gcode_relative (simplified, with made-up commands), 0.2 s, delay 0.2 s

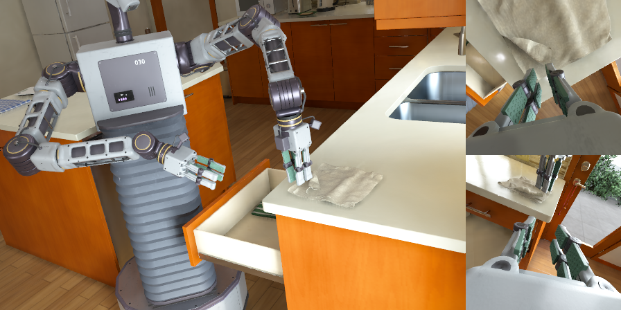R 591 192 970, 53 76 -38, 82 -57 0, 40. L 712 409 977, 0 7 -100, 89 46 3, 20. Camera 1808 94 1546, -91 12 -39, 19 97 -14

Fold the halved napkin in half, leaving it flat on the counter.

T2 G91 G1 X-0.9 Y-6.6 Z-5.5 A-1.8 B-0.3 C6.9 S16.3
